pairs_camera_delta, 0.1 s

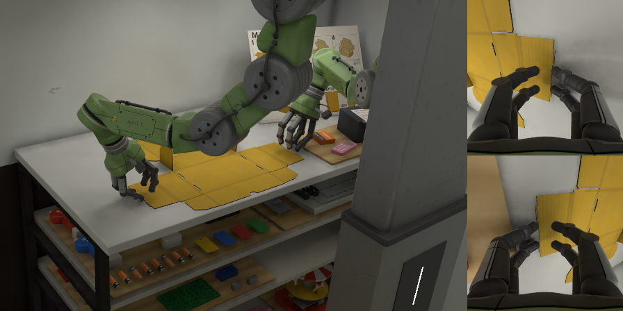R 166 -35 1862, -40 90 15, -66 -18 -73, 20, tips 19 -18 147, 18 18 147, -18 18 147, -18 -18 147. L -227 83 1568, 28 70 66, -73 60 -33, 18, tips 19 17 146, 18 -17 146, -18 -17 146, -18 17 147. Base. Camera 826, 8 -89 -45

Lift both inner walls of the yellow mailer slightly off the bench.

R: position x=-4 y=+5 z=+0 rotation rx=+0.1 ry=+0.2 rz=+0.1 grip=+1 index index_x=+0 index_y=+0 index_z=+0 middle middle_x=+0 middle_y=+0 middle_z=+0 ring ring_x=+0 ring_y=-1 ring_z=+0 | L: position x=+2 y=+3 z=+6 rotation rx=+0.1 ry=-0.1 rz=+0.1 grip=+1 thumb thumb_x=+0 thumb_y=+0 thumb_z=+0 index index_x=+0 index_y=+1 index_z=+0 middle middle_x=+0 middle_y=+1 middle_z=+0 ring ring_x=+0 ring_y=+1 ring_z=-1 | base forward=+0 left=+0 turn_left=+0.0
